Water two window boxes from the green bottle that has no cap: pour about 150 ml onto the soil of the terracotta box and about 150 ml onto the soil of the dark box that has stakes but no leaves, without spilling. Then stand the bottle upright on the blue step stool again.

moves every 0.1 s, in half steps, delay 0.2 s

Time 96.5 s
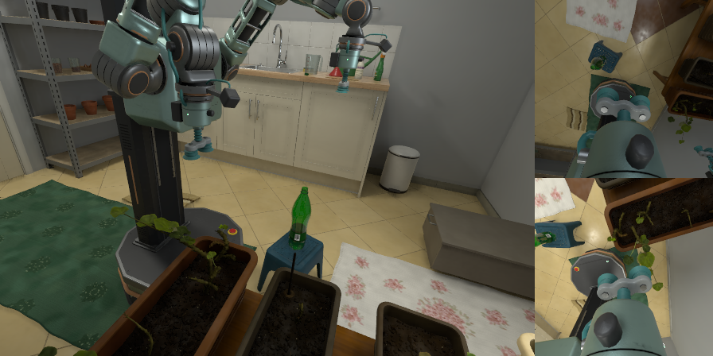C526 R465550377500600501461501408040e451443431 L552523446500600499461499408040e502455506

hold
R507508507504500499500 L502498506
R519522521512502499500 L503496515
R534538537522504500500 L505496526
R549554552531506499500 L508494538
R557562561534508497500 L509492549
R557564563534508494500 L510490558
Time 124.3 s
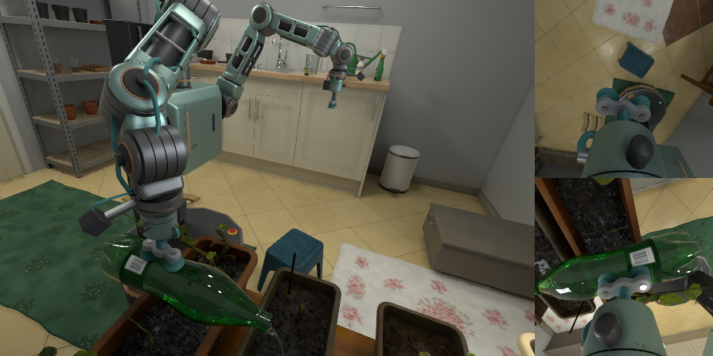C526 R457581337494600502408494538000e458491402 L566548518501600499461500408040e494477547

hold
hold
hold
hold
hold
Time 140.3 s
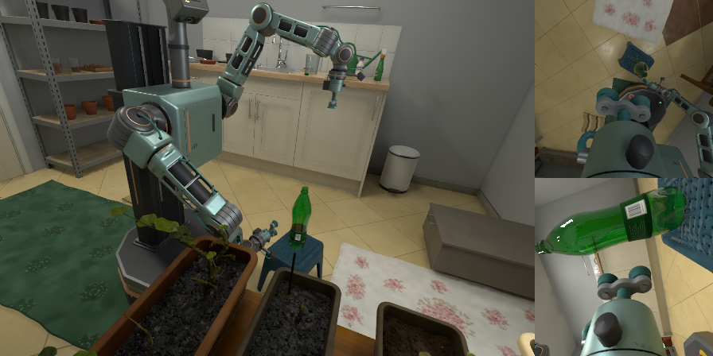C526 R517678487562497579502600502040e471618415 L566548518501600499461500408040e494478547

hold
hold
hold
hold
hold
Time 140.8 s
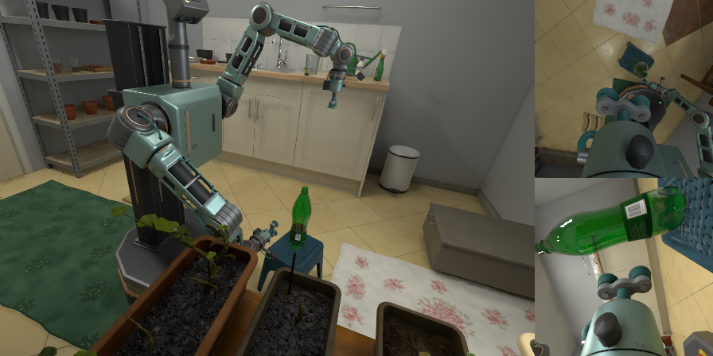C526 R518678487561497579502600502040e471618415 L566548518501600499461500408040e494478547

hold
hold
hold
hold
hold
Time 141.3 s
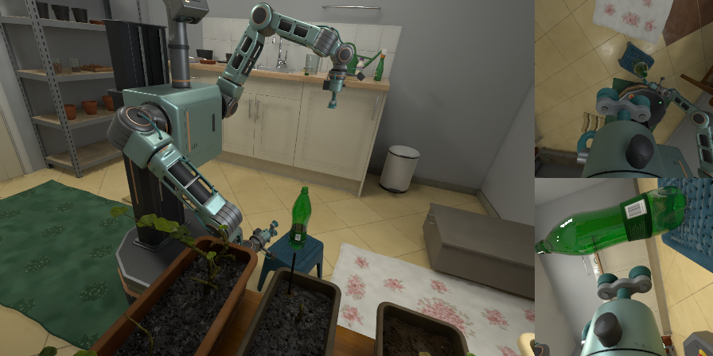C526 R518678487561497579502600502040e471618415 L566548518501600499461500408040e494478547

hold
hold
hold
hold
hold
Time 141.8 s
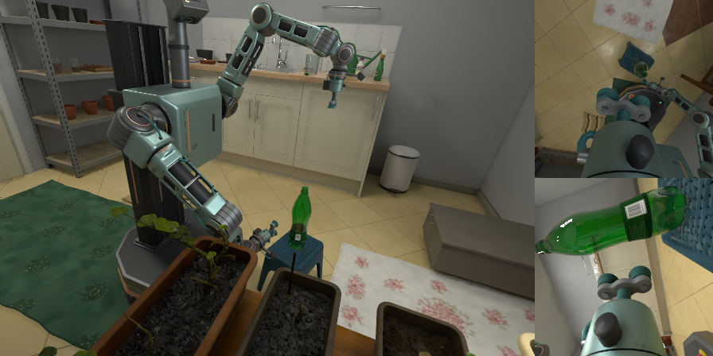C526 R518678487561497579502600502040e471618415 L566548518501600499461500408040e494478547

done
